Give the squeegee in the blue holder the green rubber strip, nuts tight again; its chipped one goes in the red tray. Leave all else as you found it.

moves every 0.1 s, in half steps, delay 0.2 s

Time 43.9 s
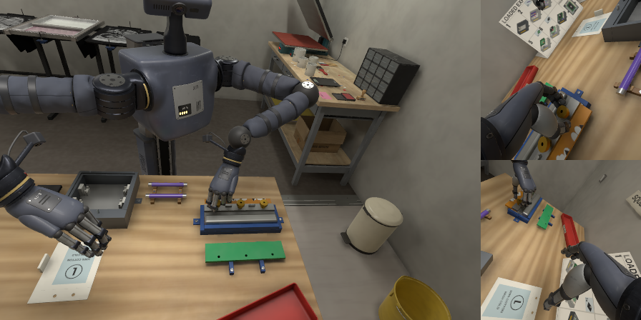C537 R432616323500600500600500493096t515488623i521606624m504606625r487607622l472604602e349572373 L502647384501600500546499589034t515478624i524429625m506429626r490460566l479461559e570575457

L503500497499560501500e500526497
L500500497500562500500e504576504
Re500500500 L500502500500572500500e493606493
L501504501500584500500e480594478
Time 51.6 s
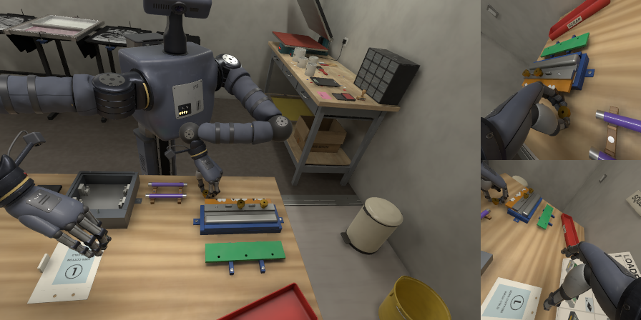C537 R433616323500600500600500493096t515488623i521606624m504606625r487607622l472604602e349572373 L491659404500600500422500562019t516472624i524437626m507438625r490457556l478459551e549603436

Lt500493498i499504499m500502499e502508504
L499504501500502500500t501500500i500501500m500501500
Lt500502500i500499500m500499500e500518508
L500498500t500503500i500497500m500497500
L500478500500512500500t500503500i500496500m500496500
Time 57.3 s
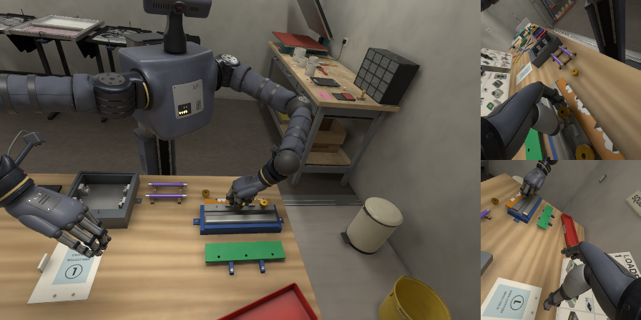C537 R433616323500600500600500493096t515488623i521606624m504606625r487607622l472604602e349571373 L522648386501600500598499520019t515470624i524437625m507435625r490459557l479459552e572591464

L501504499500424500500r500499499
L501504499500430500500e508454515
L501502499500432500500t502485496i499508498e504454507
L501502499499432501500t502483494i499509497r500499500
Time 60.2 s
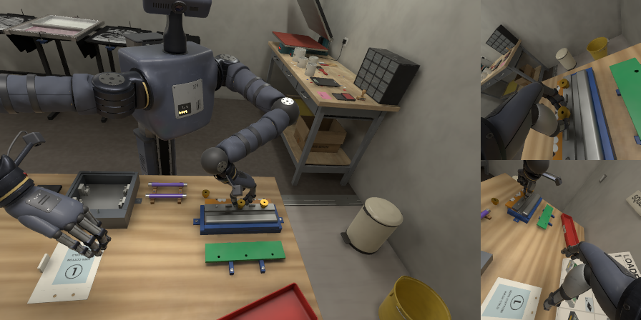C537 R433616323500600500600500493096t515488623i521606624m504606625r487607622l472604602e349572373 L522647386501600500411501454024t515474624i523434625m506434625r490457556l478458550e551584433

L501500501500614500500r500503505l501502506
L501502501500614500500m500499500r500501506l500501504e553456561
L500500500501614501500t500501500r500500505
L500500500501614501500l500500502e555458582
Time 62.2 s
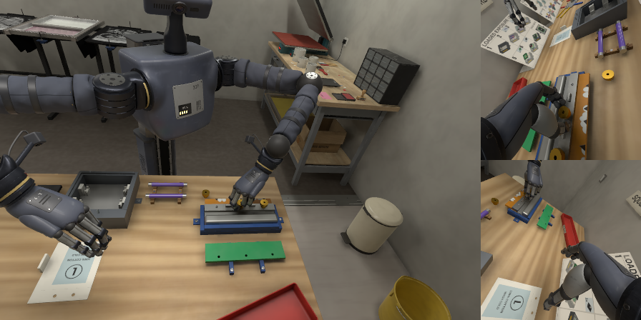C537 R433616323500600500600500493096t515488623i521606624m504606625r487607622l472604602e349572373 L522647386501600500577499563033t515478624i524429625m506429625r490460566l479461560e574576467

L500500500500614500500
L497502500501616499500
L497502500501616499500e439490407
L500500500500616497500e438472414
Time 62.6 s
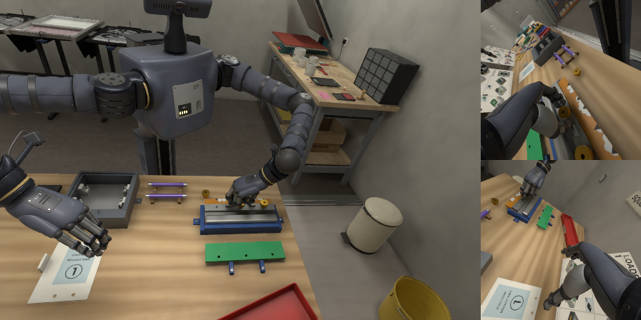C537 R433616323500600500600500493096t515488623i521606624m504606625r487607622l472604602e349572373 L522647386500600500599500484033t515478624i524429625m506429625r490460566l479461560e565590451

L503500500500614497500
L503502500500614497500
L500502500500616497500
L500500500500616494500
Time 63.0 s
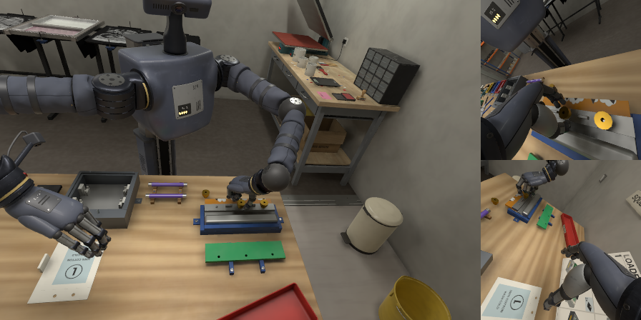C537 R432616323500600500600500493096t515488623i521606624m504606625r487607622l472604602e349572373 L522647386499600500554500416033t515478624i524429625m506429625r490460566l479461560e553587435

L503502500500598494500t500494500i500506500m500506500
L503504500500556497500t500488500i500511500m500511500
L503506500500520497500t500498500i500501500m500501500
Lt501494498i500502499m500501499r500500499l500499498
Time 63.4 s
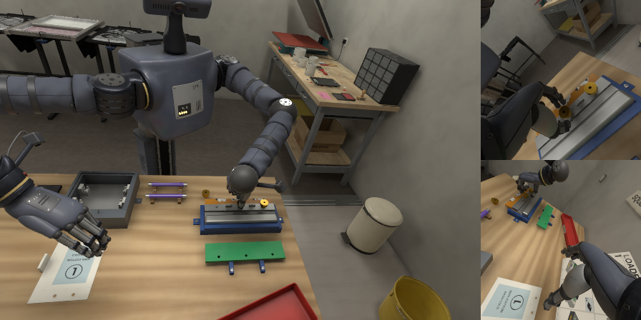C537 R432616323500600500600500493096t515488623i521606624m504606625r487607622l472604602e349572373 L522647386500600500488500401031t515477624i524430625m506430625r490460566l479461560e548585430

L501504499500482500500t501489497i499503498m500502498r500500497l501500497
L500502500500438500500t501487496i499505498m500505498l501499497
L501502501500402500500t501489497i499505499r500500497l501499497
L501502501499388501500t502489497i499506499m499506498r500500497e539520537
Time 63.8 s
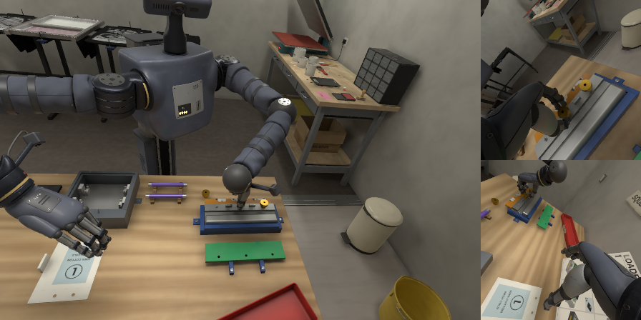C537 R432616323500600500600500493096t515488623i521606624m504606625r487607622l472604602e349572373 L522648386500600500490500401021t515471624i524435625m506434624r490460564l479461558e548586430

L500502503497386500500r500500497l500500498
L500502503499384499500t502489497r500500497l500500498
L499502501500384500500l500500498
L500502500499386501500t502488497r500499497l500499498
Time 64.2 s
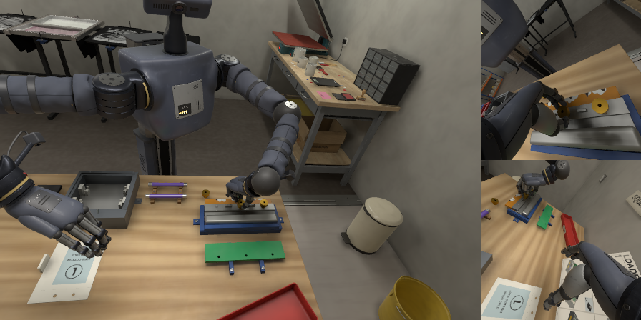C537 R433616323500600500600500493096t515488623i521606624m504606625r487607622l472604602e349572373 L522648386501600499565499424020t515471624i523436625m506435624r490460561l479460555e557591440

L500502500499386501500
L500502500499386501500e552502593
L500502500499390501500t501488497r499499499l500499498
L500502500499398501500
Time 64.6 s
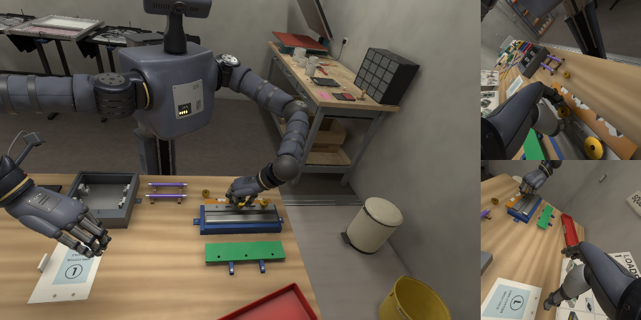C537 R433616323500600500600500493096t515488623i521606624m504606625r487607622l472604602e349572373 L522648386501600500600499498020t515471624i523436625m506435624r490459558l479459552e569594459

L499502499499404501500
L499502499500414500500r500499499
L500502500500422500500e513460526
L500502500500426500500
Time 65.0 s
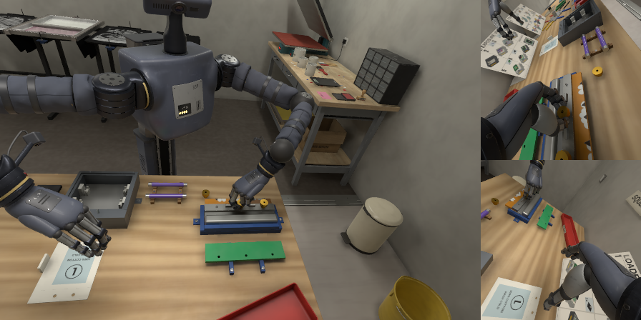C537 R432616323500600500600500493096t515488623i521606624m504606625r487607622l472604602e349572373 L522648386501600500576499565020t514471624i523436625m506435624r490458557l478458551e575590472

L499502499499426501500
L500502500499424501500
L501504499500420500500
L500504497500410500500e485530464
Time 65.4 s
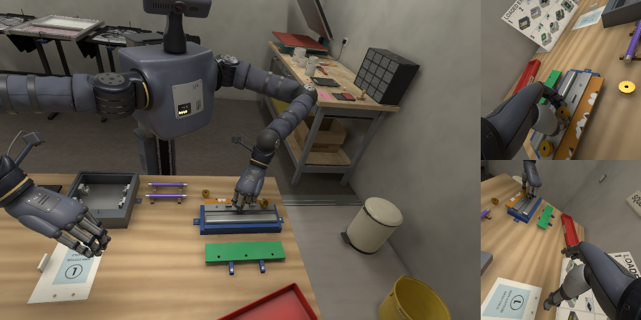C537 R432616323500600500600500493096t515488623i521606624m504606625r487607622l472604602e349572373 L522648386501600500538499593020t514471624i523436625m506435624r490458556l478458551e576587474

L500502497500396500500
L501502499500386500500
L501502499500384500500e448544410
L501504499501384499500e441530403
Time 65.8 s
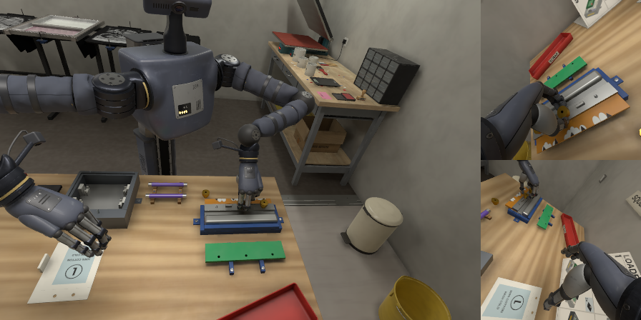C537 R432616323500600500600500493096t515488623i521606624m504606625r487607622l472604602e349572373 L522648386500600500464500593020t514470624i523436625m506435624r490458556l478458551e571596463

L501504499501384499500e439494398
L501504499501384499500e441464403
L501502499504384498500e442444413
L503502500503382500500e444436425
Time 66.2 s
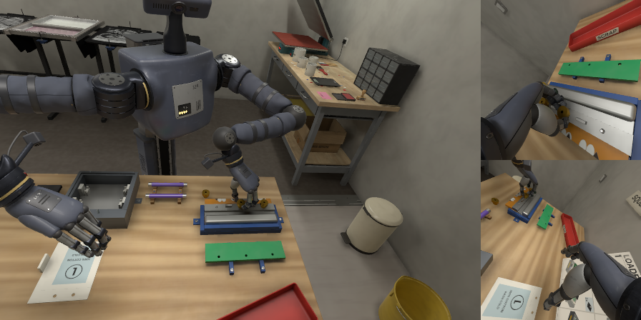C537 R432616323500600500600500493096t515488623i521606624m504606625r487607622l472604602e349572373 L522648386499600499407500536020t513470624i523436625m506435624r490458556l478458551e560595444

L503502500503384500500t504488497e450442442
L501502501503416500500e466466466
L501502501503462500500
hold
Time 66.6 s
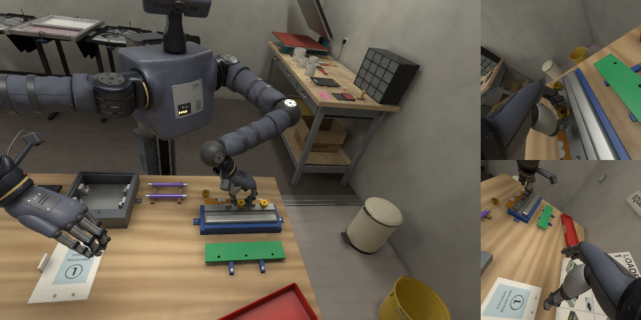C537 R432616323500600500600500493096t515488623i521606624m504606625r487607622l472604602e349571373 L522648386501600499410500457020t513471624i523436625m505435624r490458556l478458551e550585432

hold
Lt503489497m501504499
Lt501495499i500502500m500502500
L501500501t500501500i500499500m499500500
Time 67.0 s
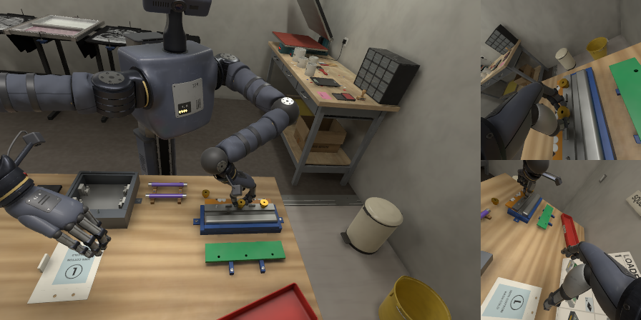C537 R432616323500600500600500493096t515488623i521606624m504606625r487607622l472604602e349571373 L522648386501600500414500449020t514471624i523436625m506435624r490458556l478458551e549585432

L501498501500508500500t500502500i500498500m499498500
L501500501500548500500t500502500i500497500m500497500e516500515
Re500502500 L500500500500590500500t500503500i500496500m500496500e533504532
L499500501500610500500t500503500
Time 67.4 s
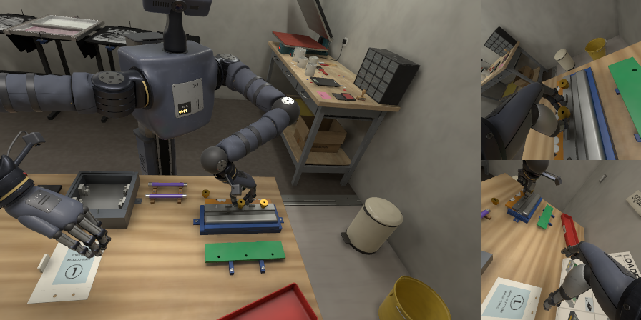C537 R432616323500600500600500493096t515488623i521606624m504606625r487607622l472604602e349570373 L522647386501600500407501462025t514474624i524434625m505433625r490458556l478458551e551584433

L500500503500612500500t500503500i500498500
L501498501500614500500i500498500m501499500r500502503l500501501
L500502500500614500500m501498500r500502506l501502505e553458569
L500502500500614500500t501501500i500498500r500502505l500502504
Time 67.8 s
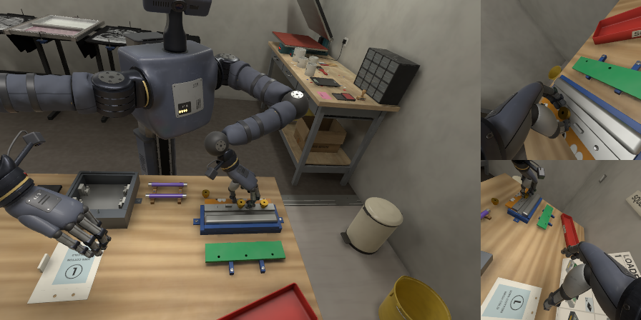C537 R432616323500600500600500493096t515488623i521606624m504606625r487607622l472604602e349571373 L522647386501600500409501541031t514477624i524431625m505430625r490458557l478458551e561579444

L500502500501614501500l501501506e548460584
L501502501501614501500r500500502
L501500501500610500500r500500502l501500504e530460573
L501500501499594501500r500500502l500500502
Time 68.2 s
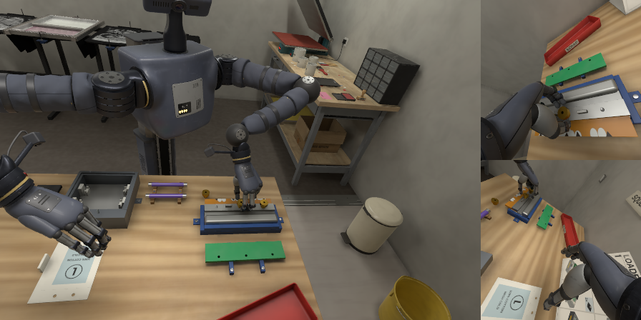C537 R433616323500600500600500493096t515488623i521606624m504606625r487607622l472604602e349571373 L522647386501600501460500592034t515478624i524429625m506429625r490460562l479461557e569573456

L501500499500576503500r500500502
L500502497501566501500r500500502e484430493
L500502497501558501500r500500502
L503498497499546501500e477452478
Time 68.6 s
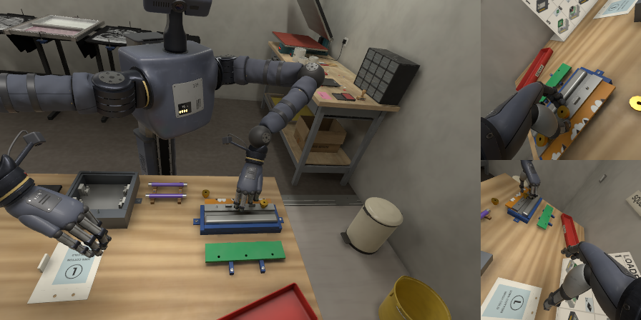C537 R433616323500600500600500493096t515488623i521606624m504606625r487607622l472604602e349571373 L522648387501600501530499595034t515478624i524429625m506429625r490460565l478461559e571560465

L504498496497538500500e504506504
L501500499500536500500
L501502501500536500500e528580523
L500502503500538500500
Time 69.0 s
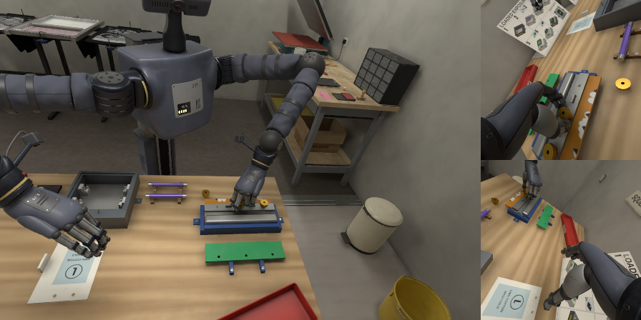C537 R432616323500600500600500493096t515488623i521606624m504606625r487607622l472604602e349571373 L522647386501600500557499582034t515478624i524429625m506429625r490460566l479461559e571558464

L500504500500546500500e514592511
L499502499500568500500e504614498
L500502500500588500500e489610476
L501502501500602500500
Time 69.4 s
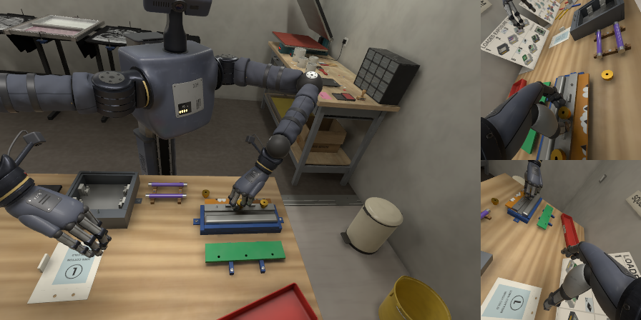C537 R432616323500600500600500493096t515488623i521606624m504606625r487607622l472604602e349571373 L522647386501600500583499556034t515478624i524429625m506429625r490460566l479461559e574578467

L500502500501610499500
L499500499501614499500
L497502500501616499500e441498405
L499502501501616499500e437476407
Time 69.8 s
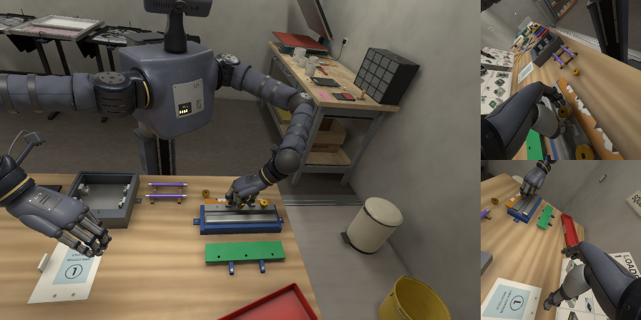C537 R433616323500600500600500493096t515488623i521606624m504606625r487607622l472604602e349571373 L522647386500600500598500482034t515478624i524429625m506429625r490460566l479461559e566589453

L500500500500616497500
L501500499500616497500
L503502500500614497500
L503502500501614496500e453478456
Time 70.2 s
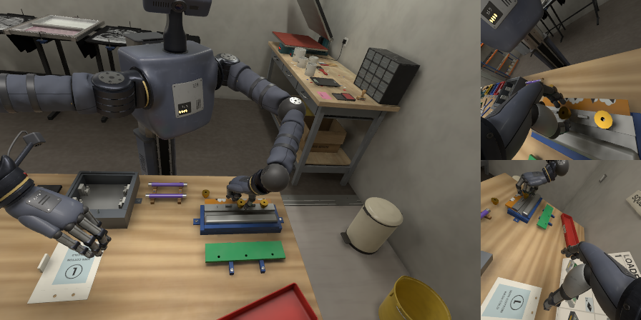C537 R433616323500600500600500493096t515488623i521606624m504606625r487607622l472604602e349571373 L522647386499600499552500415034t515478624i524429625m506429625r490460566l479461559e554586436

L503500500500610494500t500498500i500503500m500502500e468490473
L501502499500576497500t500489500i500511500m500511500
L500504500500532497500i500511500
L503506500500506497500t500498500i500501500m501500500
